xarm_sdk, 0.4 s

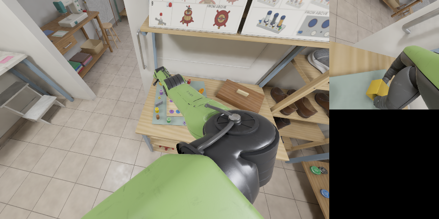R 687 -425 898, -4 -41 -91, 100 5 -7, 14, tips 15 26 124, 15 66 126, 6 44 68, -10 40 60. Base. Camera 106 -41 1571, 43 -31 -85, -59 -81 0
arm.set_servo_cartesian([687.4, -424.6, 897.9, -175.9, 23.7, 94.3])
arm.set_gripper_position(126)
arm.move_thumb(15.2, 25.6, 124.4)
arm.move_index(15.3, 65.8, 125.5)
arm.move_middle(6.4, 43.7, 67.5)
arm.move_ring(-9.8, 40.5, 59.5)
base.move(0.0, 0.0, 0.0)

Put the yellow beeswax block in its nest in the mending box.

arm.set_servo_cartesian([686.0, -425.2, 921.7, -174.4, 23.7, 93.8])
arm.set_gripper_position(4)
arm.move_thumb(16.2, 36.8, 122.1)
arm.move_index(17.0, 53.9, 122.4)
arm.move_middle(6.4, 43.7, 64.1)
arm.move_ring(-9.8, 41.4, 57.3)
